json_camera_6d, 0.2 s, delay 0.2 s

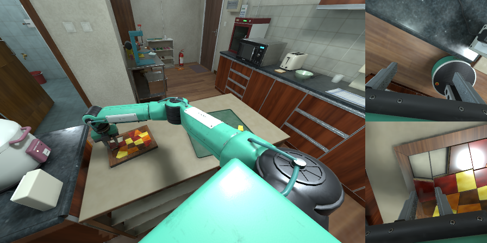R -392 129 683, 0 74 67, 88 -32 35, 35. L -638 283 238, 0 74 67, 79 -41 45, 110. Base. Head -37 42. Camera 1429, 0 -74 -67
{"right": {"position": [-0.392, 0.129, 0.683], "rotation": [-0.475, -0.594, 0.649, 0.880, -0.317, 0.354], "gripper": 0.035}, "left": {"position": [-0.638, 0.283, 0.238], "rotation": [-0.610, -0.534, 0.586, 0.792, -0.410, 0.452], "gripper": 0.110}, "base": [0.000, 0.000, 0.000], "head": [-0.654, 0.736]}

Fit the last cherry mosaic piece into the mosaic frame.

{"right": {"position": [-0.390, 0.139, 0.687], "rotation": [-0.475, -0.594, 0.649, 0.880, -0.317, 0.354], "gripper": 0.000}, "left": {"position": [-0.638, 0.283, 0.238], "rotation": [-0.610, -0.535, 0.585, 0.792, -0.409, 0.452], "gripper": 0.110}, "base": [0.000, 0.000, 0.000], "head": [-0.654, 0.736]}
